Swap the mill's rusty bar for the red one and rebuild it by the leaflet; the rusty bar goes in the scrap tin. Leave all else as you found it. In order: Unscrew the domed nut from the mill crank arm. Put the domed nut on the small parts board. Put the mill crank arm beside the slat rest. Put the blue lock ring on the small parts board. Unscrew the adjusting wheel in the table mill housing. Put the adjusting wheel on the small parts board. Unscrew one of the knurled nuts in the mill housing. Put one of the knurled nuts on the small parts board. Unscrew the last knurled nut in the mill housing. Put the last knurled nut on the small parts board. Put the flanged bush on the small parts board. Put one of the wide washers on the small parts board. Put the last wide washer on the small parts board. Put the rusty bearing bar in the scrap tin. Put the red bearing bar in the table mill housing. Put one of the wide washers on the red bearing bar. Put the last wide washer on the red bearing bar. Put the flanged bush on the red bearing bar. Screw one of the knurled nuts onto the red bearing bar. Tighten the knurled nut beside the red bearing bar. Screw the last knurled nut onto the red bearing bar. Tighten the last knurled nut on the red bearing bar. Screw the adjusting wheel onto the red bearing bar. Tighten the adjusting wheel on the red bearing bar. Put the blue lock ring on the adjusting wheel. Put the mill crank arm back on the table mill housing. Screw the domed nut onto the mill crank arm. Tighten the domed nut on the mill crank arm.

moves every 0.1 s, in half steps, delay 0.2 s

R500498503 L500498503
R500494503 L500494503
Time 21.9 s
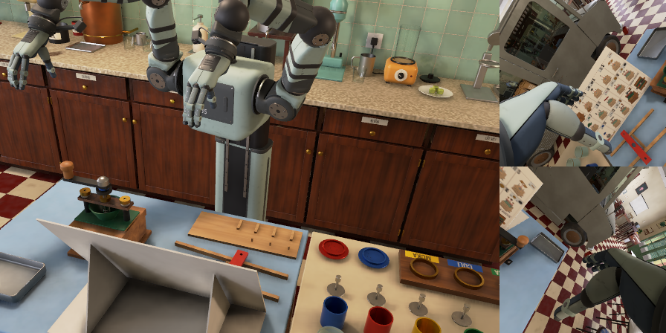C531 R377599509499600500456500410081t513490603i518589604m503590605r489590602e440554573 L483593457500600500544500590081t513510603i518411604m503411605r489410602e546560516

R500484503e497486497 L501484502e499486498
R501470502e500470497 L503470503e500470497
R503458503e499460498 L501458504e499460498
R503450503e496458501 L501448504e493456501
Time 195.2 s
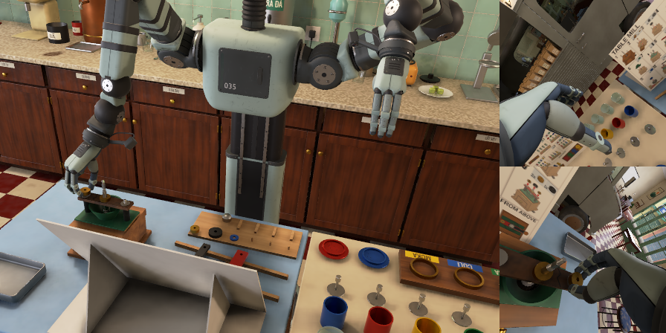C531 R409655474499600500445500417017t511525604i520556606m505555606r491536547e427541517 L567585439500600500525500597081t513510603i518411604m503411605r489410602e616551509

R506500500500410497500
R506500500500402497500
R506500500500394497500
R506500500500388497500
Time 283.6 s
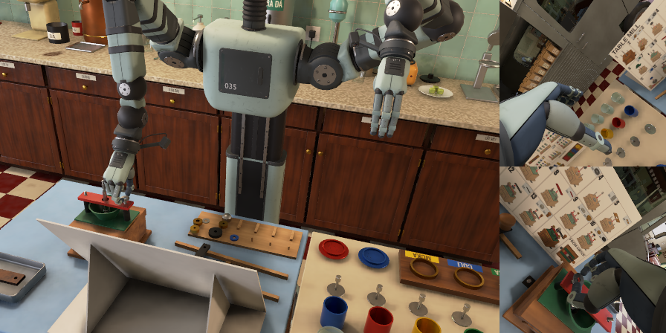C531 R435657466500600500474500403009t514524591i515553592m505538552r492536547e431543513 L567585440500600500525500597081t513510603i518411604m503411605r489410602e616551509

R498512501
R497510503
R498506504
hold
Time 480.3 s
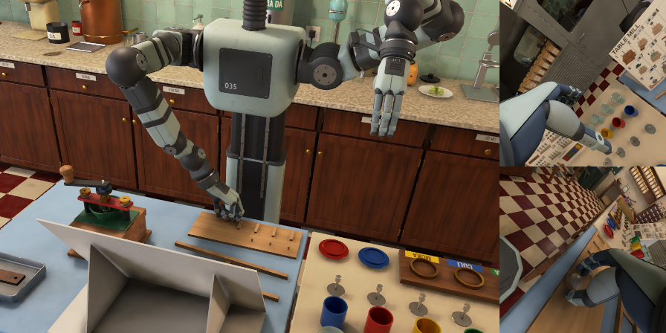C531 R497690499500600500597500474036t513515605i520564605m505564605r492534556e436583493 L567585440500600500525500597081t513510603i518411604m503411605r489410602e616551509

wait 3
Rt500504500i500496500m500496500
Rt500506500i500495500m500495500
Ri500495500m500495500
Rt500505500i500495500m500495500
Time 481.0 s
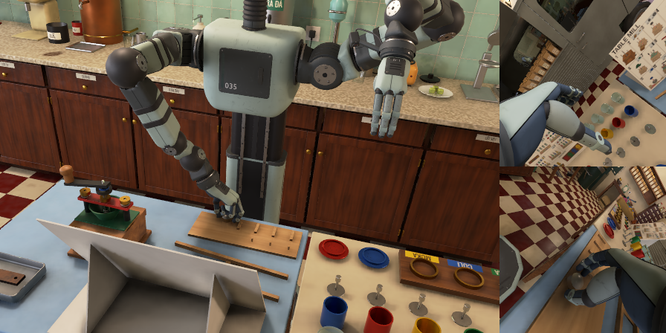C531 R497690499500600500597500474031t513518605i520561605m505561605r492534556e436583493 L567585440500600500525500597081t513510603i518411604m503411605r489410602e616551509

Rt500505500i500495500m500495500
Rt500505500i500495500m500495500
Rt500500499m500499500
Rt500506498i499497499m500498499r500500499
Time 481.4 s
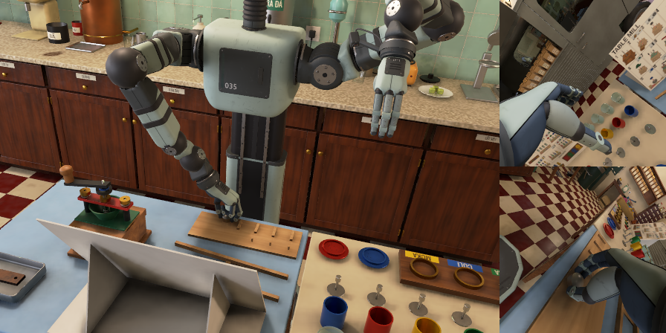C531 R497690499500600500597500474022t513522605i520557606m505557606r492534556e436583493 L567585440500600500525500597081t513510603i518411604m503411605r489410602e616551509

Rt501512496i499495498m500495497r500500497
Rt502518495i499494498m500493497
R498494501t502516496i499493498
R498482501r500500498
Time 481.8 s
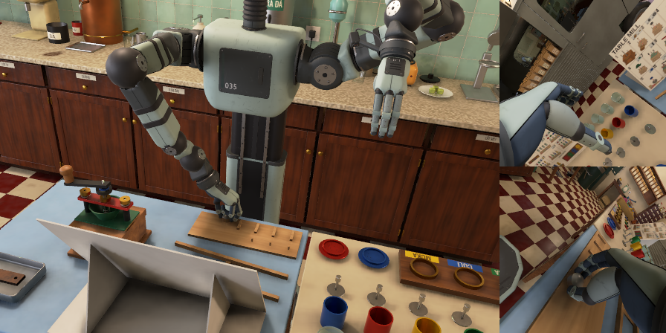C531 R497690499500600500597500474020t513523604i520556605m505556605r492534554e436583493 L567585440500600500525500597081t513510603i518411604m503411605r489410602e616551509

R497468503500498500500i499492498r500500498
R493454501500494500500r500500498
R478442493500486500500r500500498
R454434484500476500500
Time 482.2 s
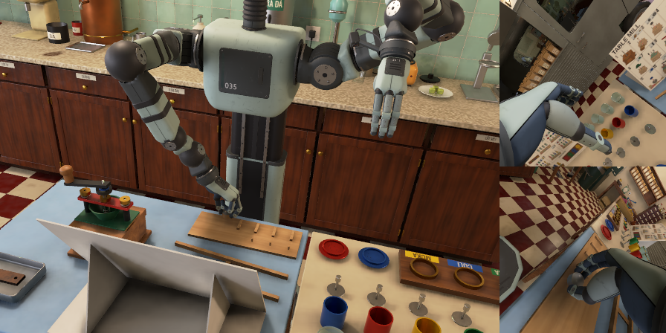C531 R497686499500600500597500475019t513524604i520556605m505556605r492534552e436580493 L567585440500600500525500597081t513510603i518411604m503411605r489410602e616551509

R436428476500464500500r500500498
R427426474502452499500
R424426471502444499500e473434545
R424428471499438498500r500501498e488444537
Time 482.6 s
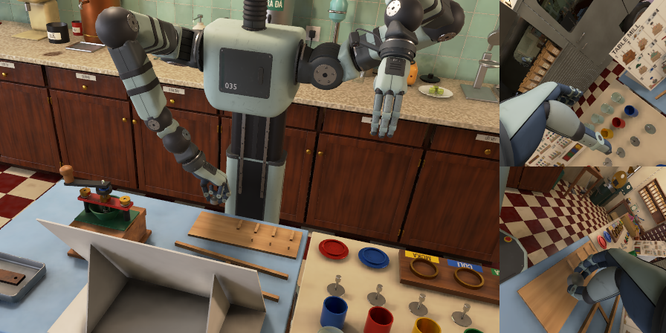C531 R486671494500600500600500497019t513524604i520556605m505556605r492534550e431563500 L567585440500600500525500597081t513510603i518411604m503411605r489410602e616551509

R421430471500432500500e505454527
R418432468500430500500e520464517
R416438468500428500500
R412442466500428500500r500501499
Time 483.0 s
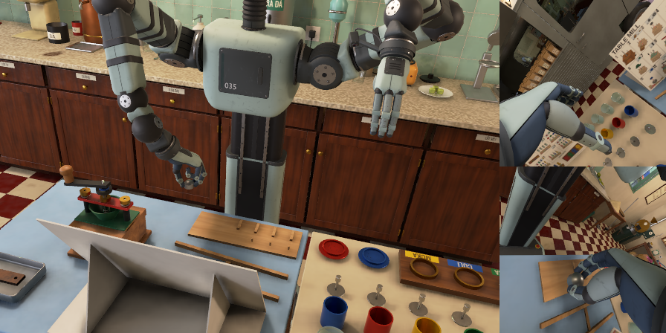C531 R469655488500600500590500544019t513524604i520556605m505556605r492535548e428550508 L567585440500600500525500597081t513510603i518411604m503411605r489410602e616551509

R407448464500430500500
R405456464500434500500
R402466464500440500500
R400476462498448501500
